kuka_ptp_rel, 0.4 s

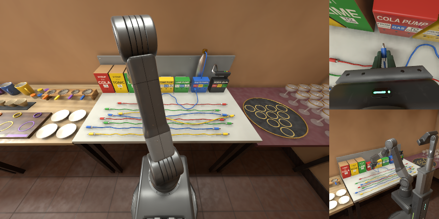R joints -22 35 91 -8 29 14, 619 145 79, 43 10 -90, 24 -97 0, 14. Torso joints 397. Base. Head 0 46. Camera -88 1 600, 70 0 -72, 0 -100 0

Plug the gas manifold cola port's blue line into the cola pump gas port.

PTP_REL {A1 1.71, A2 3.30, A3 -0.89, A4 -8.15, A5 -0.49, A6 15.88}
GRIP(0.2)
